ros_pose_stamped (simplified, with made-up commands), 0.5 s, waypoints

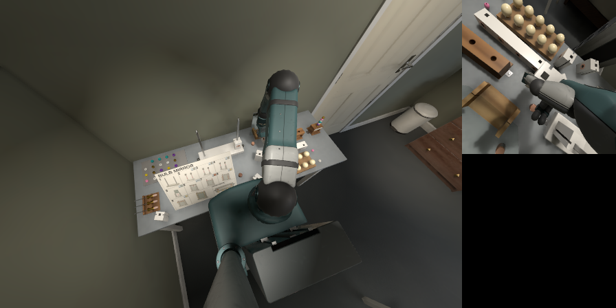R 555 -228 153, 61 -4 -79, -79 4 -61, 0, tips 80 71 76, 20 38 112, 5 40 110. Base. Head -18 62. Camera 2 153 1028, 45 -14 -88, -31 -95 0
pose: {position: {x: 0.5549, y: -0.2283, z: 0.1528}, orientation: {x: -0.651, y: 0.687, z: -0.236, w: 0.220}}
gripper: {position: 0.0000}
thumb: {thumb_x: 0.0797, thumb_y: 0.0710, thumb_z: 0.0763}
index: {index_x: 0.0200, index_y: 0.0383, index_z: 0.1124}
middle: {middle_x: 0.0051, middle_y: 0.0396, middle_z: 0.1097}
base: {forward: 0.0000, left: 0.0000, turn_left: 0.000}
head: {pan: -0.312, tilt: 1.082}

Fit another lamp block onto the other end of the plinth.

pose: {position: {x: 0.5730, y: -0.1642, z: 0.2607}, orientation: {x: -0.714, y: 0.615, z: -0.224, w: 0.247}}
gripper: {position: 0.0005}
thumb: {thumb_x: 0.0546, thumb_y: 0.0840, thumb_z: 0.0731}
index: {index_x: 0.0200, index_y: 0.0367, index_z: 0.1116}
middle: {middle_x: 0.0050, middle_y: 0.0395, middle_z: 0.1097}
